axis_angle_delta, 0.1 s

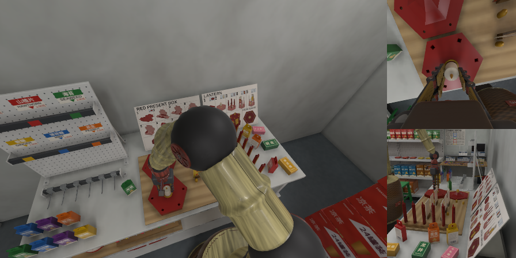R 404 283 93, 0 0 -100, 0 -100 0, 36. Camera 54 187 945, 66 -7 -75, -11 -99 0

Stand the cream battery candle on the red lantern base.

position: 0.1 0.0 -0.5; rotation: 0.34 -0.94 0.09 0.1; gripper: 2.7
